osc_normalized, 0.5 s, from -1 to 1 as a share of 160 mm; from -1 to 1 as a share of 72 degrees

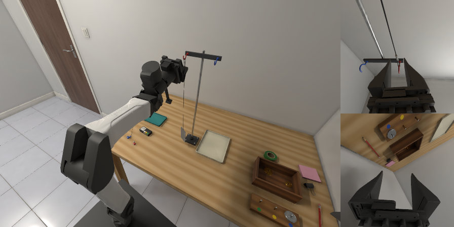R 421 -289 999, 74 24 -63, 17 83 53, 75. L 545 366 1282, 95 0 33, -1 100 1, 34. Camera 23 51 1518, 63 46 -62, 59 -81 0

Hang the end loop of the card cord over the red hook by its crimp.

[0.000, 0.000, 0.000, 0.000, 0.000, 0.000, -1.00, -0.215, -0.002, -0.012, 0.001, 0.048, -0.003, -0.53]
